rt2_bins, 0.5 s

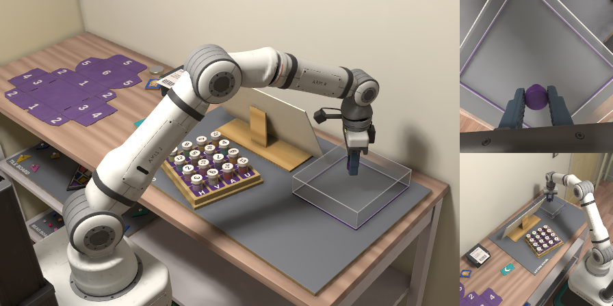R 647 -263 92, 0 0 -100, 76 65 0, 28. Base. Camera -397 -885 996, 57 58 -58, 68 -73 -5

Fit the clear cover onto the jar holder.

0 98 121 165 128 128 128 212 128 128 128
